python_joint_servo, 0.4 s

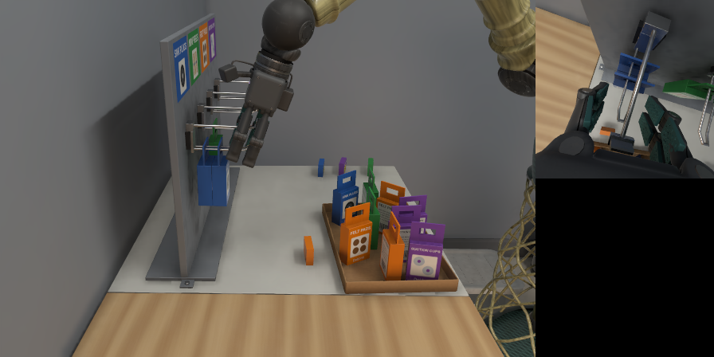R joints 135 0 4 70 -20 -50 48, 979 -235 230, 28 -21 -94, -57 -82 1, 62. Torso joints 555. Camera 1418 489 522, -52 -76 -38, -83 56 -1
arm.servo_j([2.349, -0.004, 0.066, 1.224, -0.349, -0.875, 0.841])
arm.gripper.move(0.062)
torso.move(0.555)

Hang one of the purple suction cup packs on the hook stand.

arm.servo_j([2.504, 0.110, 0.221, 1.558, -0.468, -0.699, 0.531])
